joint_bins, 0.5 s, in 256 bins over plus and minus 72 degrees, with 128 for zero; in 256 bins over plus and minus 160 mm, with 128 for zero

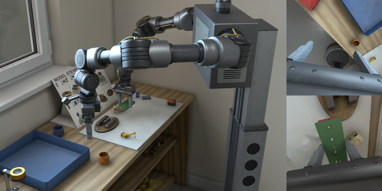R joints 66 51 -99 95 -63 -17 74, 445 -379 84, 0 1 -100, 84 -54 -1, 56. L joints 98 20 -114 74 -71 12 145, 612 215 276, 0 0 -100, 0 -100 0, 110. Torso joints 835. Base. Camera 529 1555 1034, -9 -90 -42, -100 9 0

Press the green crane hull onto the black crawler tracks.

132 100 131 95 123 136 124 106 128 128 128 128 128 128 128 255 128 128 128 128
